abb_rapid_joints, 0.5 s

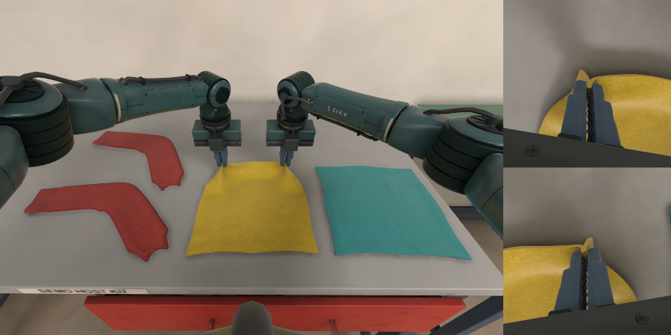R joints 84 13 -88 56 -99 83 -137, 610 -89 223, 11 0 -99, 0 -100 0, 4. L joints 94 10 -110 54 102 -73 42, 609 80 222, 9 -1 -100, -1 -100 1, 4. Torso joints 325. Base. Head 0 41. Camera 113 0 636, 75 0 -66, 0 -100 0
T_ROB_R: MoveAbsJ [84.3,13.0,-88.0,55.9,-99.1,82.8,-137.0], vmax, fine, tool0;
T_ROB_R: g_MoveTo 3.9;
T_ROB_L: MoveAbsJ [94.2,9.9,-109.7,54.1,101.6,-72.8,42.1], vmax, fine, tool0;
T_ROB_L: g_MoveTo 3.9;
Set_torso [324.8];
Set_base [0.0,0.0,0.0];
Set_head [0.1,41.3];

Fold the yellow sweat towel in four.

T_ROB_R: MoveAbsJ [87.7,24.0,-88.3,82.9,-103.9,83.1,-120.6], vmax, fine, tool0;
T_ROB_R: g_MoveTo 0.0;
T_ROB_L: MoveAbsJ [104.3,19.8,-113.3,82.0,94.6,-66.8,60.6], vmax, fine, tool0;
T_ROB_L: g_MoveTo 0.0;
Set_base [0.0,0.2,0.0];
